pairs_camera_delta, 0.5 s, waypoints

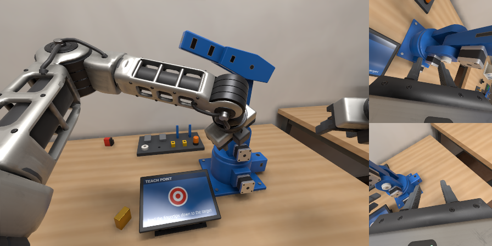R 340 18 367, 20 29 93, 97 8 -24, 49. L 132 50 458, 27 46 85, 78 -62 8, 40. Base. Head 35 25. Camera 443, 0 -91 -42

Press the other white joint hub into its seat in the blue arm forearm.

R: position x=+0 y=+0 z=+0 | L: position x=-123 y=+9 z=+61 rotation rx=-19.7 ry=-11.7 rz=-25.7 grip=+3 | base forward=+1 left=+0 turn_left=+0.0
